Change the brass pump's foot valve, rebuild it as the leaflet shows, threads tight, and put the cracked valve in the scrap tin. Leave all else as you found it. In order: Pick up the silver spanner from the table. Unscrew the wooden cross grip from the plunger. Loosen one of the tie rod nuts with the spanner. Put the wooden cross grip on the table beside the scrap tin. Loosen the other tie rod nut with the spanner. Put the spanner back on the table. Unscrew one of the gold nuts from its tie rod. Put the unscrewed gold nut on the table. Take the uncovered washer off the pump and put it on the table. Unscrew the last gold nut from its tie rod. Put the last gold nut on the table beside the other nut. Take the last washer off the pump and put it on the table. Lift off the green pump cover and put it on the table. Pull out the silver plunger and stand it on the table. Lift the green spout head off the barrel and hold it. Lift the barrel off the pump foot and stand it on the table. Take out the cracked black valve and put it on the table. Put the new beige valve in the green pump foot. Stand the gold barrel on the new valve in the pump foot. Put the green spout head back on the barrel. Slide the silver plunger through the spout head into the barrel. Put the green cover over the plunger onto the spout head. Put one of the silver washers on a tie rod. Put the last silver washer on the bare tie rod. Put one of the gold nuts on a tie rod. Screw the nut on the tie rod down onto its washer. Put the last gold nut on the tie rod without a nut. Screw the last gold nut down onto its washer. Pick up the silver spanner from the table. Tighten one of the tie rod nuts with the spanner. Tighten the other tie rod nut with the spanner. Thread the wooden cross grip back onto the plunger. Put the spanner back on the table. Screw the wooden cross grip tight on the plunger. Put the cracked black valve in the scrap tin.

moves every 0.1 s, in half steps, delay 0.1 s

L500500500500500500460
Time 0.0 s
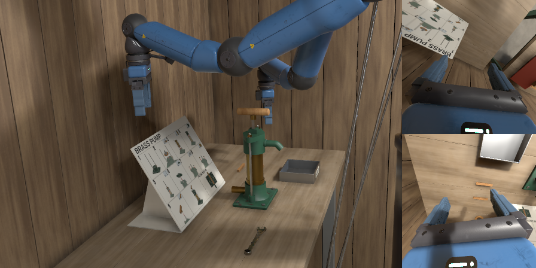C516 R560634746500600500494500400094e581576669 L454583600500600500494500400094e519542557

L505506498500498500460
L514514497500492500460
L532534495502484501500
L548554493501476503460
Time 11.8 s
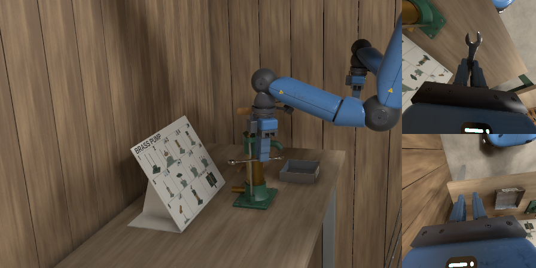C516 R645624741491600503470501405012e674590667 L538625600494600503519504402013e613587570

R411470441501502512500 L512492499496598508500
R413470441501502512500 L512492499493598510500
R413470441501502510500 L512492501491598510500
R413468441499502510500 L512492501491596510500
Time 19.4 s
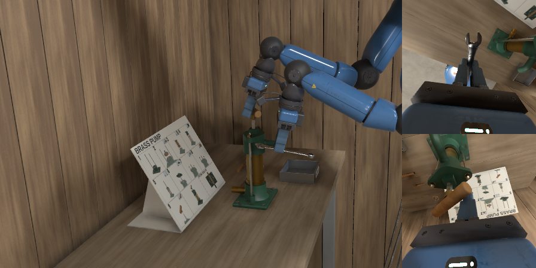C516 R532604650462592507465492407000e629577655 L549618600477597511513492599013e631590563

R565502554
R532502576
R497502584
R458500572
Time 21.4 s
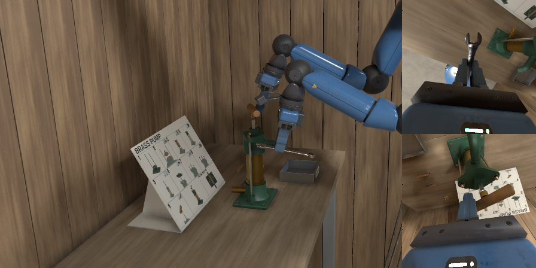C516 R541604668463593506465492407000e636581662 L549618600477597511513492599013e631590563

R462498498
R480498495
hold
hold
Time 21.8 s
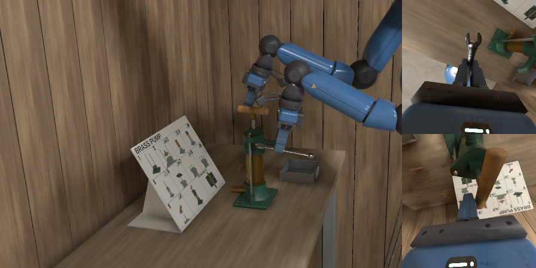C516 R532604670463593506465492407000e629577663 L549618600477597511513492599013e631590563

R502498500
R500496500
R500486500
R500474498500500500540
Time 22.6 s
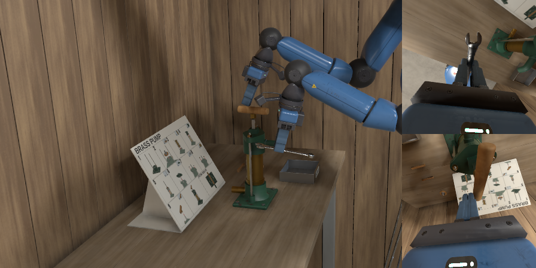C516 R532597669463593507463492407007e627576662 L549618600477597511513492599013e631590563

R516476463508526494530
R514488459508526496500
R510500468506518498500
R505508484502510498500
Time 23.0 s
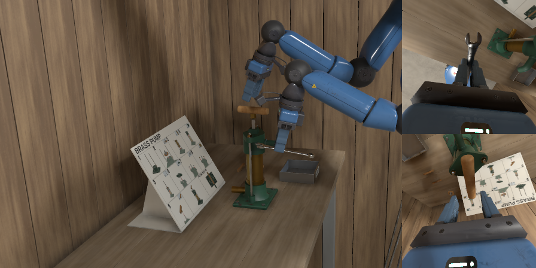C516 R535592662467593518448499415052e625574657 L549618600477597511513492599013e631590563

R502508496
R502502502500500500500
hold
hold
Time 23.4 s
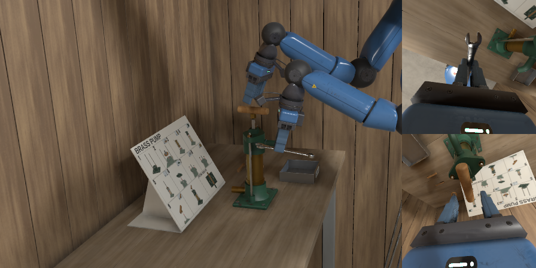C516 R536593660469593521444500417052e625575655 L549618600477597511513492599013e631590563

hold
hold
hold
R500512500
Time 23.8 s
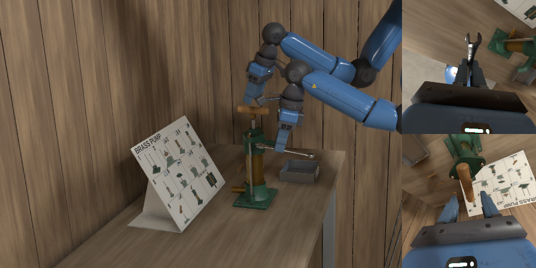C516 R536593660469593521444500417052e625575655 L549618600477597511513492599013e631590563

R500524498
R502538498
R502544500
R502538500
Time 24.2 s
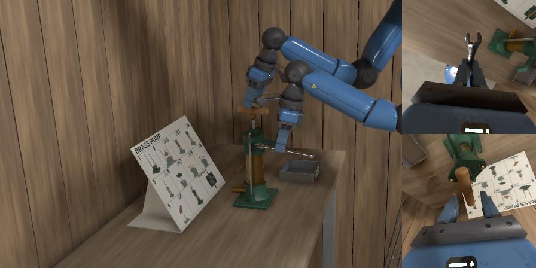C516 R536598660469593521444500417052e627576655 L549618600477597511513492599013e631590563

R500526500
R500512500
hold
hold
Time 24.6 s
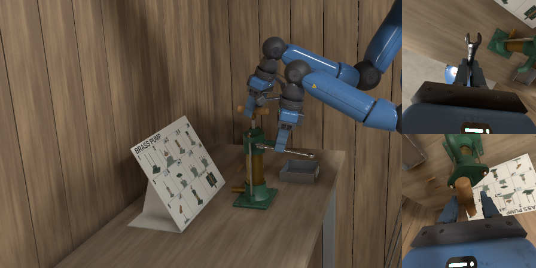C516 R536604660469593521444500417052e629577656 L549618600477597511513492599013e631590563

R502500500500500500460
R502500498500500500460
R500500498500500500460
R500498500
R500498500500500500460
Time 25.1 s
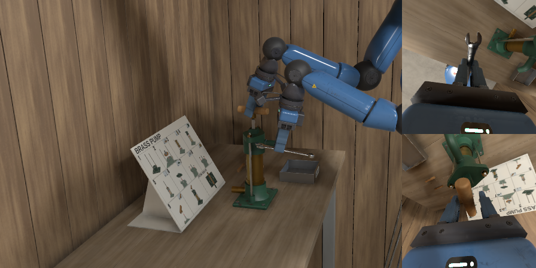C516 R536604660469593521444500417039e629577655 L549618600477597511513492599013e631590563

R500500500500500500468
R500500500
hold
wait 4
R500500500500488500500
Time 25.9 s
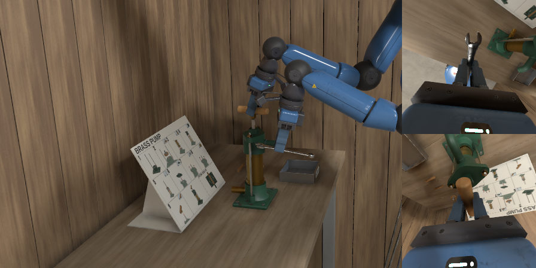C516 R536604660469593521444500417022e629577656 L549618600477597511513492599013e631590563

R498500498500474500500
R498498498500454500500
R498498498500434500500
R498498496500422500500
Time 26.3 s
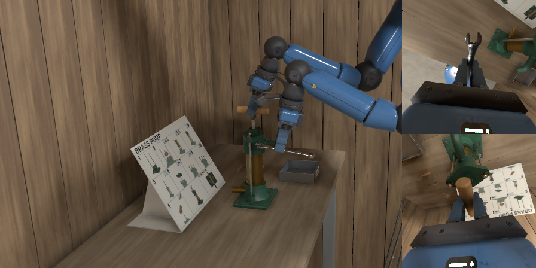C516 R536604659465593514462500408022e631578657 L549618600477597511513492599013e631590563

R498498496500420500500
R500498496500426500500
R500496496500436500500
R500490498500444500500
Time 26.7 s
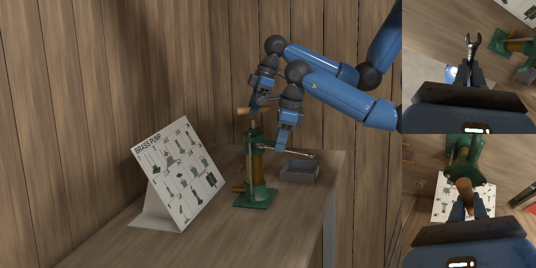C516 R536604659463593493519500402022e632579661 L549618600477597511513492599013e631590563

R500482498500450500500
R500478498500466500500
R502478500500482500500
R500482504
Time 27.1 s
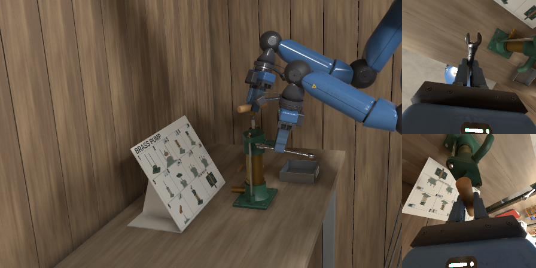C516 R536601658468593480552500415022e628577664 L549618600477597511513492599013e631590563

R496486508
R498492506500500500500
hold
hold
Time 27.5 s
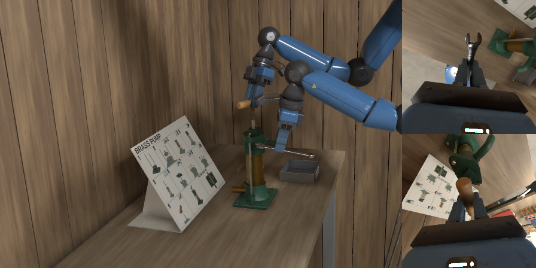C516 R535598659469593479555500417022e627575665 L549618600477597511513492599013e631590563

hold
R504492502
R510488509
R523498527
R538514546500502500500
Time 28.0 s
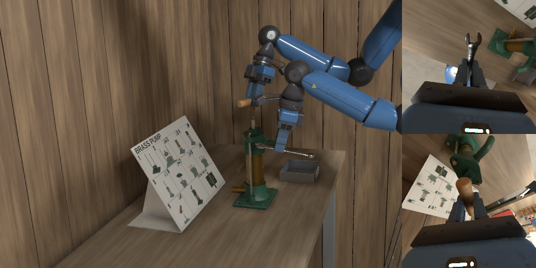C516 R536597660469593479555500417022e627576665 L549618600477597511513492599013e631590563

R549534559
R556550567
R560558569
R560558567
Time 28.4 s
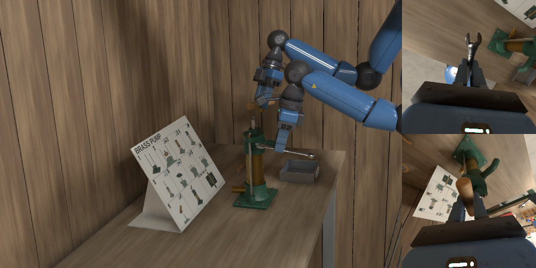C516 R546604672469593479554500416022e636581669 L549618600477597511513492599013e631590563

R558558567500500500500
R558560567
R558562567
R558562567
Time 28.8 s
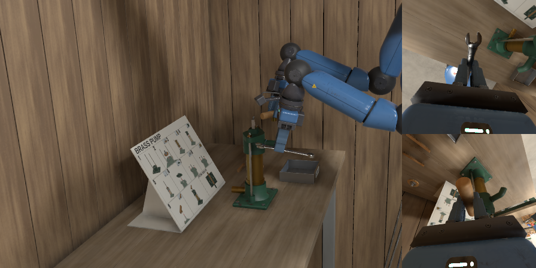C516 R559617687468592479555499416022e649585671 L549618600477597511513492599013e631590563

R560560567
R560558565
R558560565
R558560567
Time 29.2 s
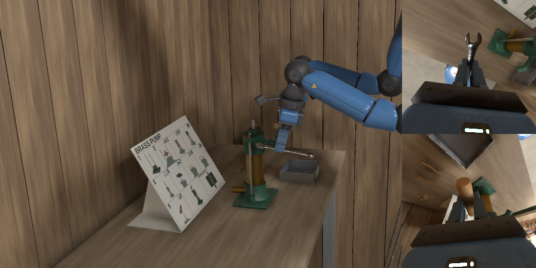C516 R572630702468592479555499416022e657587672 L549618600477597511513492599013e631590563

R558560567
R558560567
R558558567502498500500
R558558567
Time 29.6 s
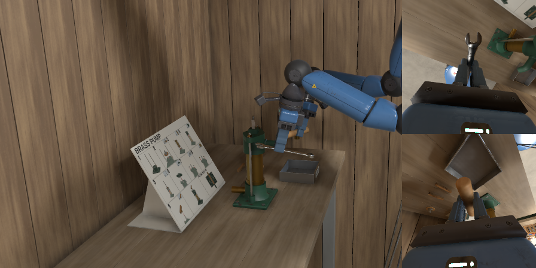C516 R585644717468592479555499416022e661588675 L549618600477597511513492599013e631590563

R560560567
R558560567
R556560565
R553560561
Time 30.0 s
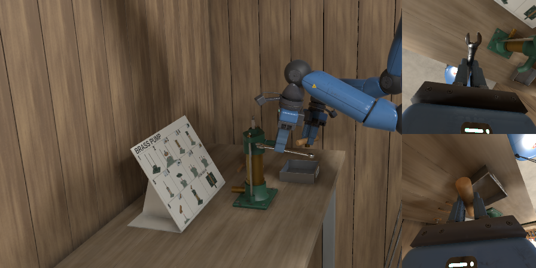C516 R598657732468592478555500417022e662587681 L549618600477597511513492599013e631590563

R539556548
R526550533
R513546517
R506540504
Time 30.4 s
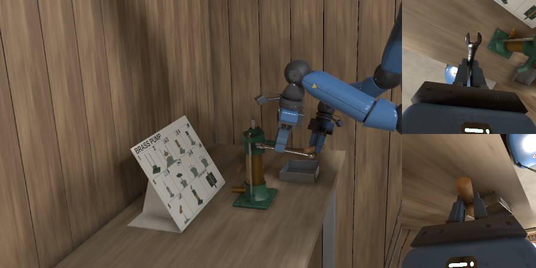C516 R607670742468592479555500417022e660584690 L549618600477597511513492599013e631590563

R502530500
R500522498500500500529
hold
R500502500
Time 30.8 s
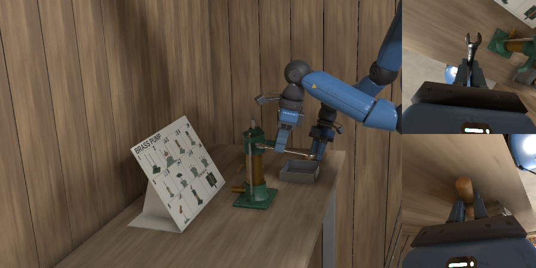C516 R607678743468592479555500417022e658581695 L549618600477597511513492599013e631590563

hold
hold
hold
hold
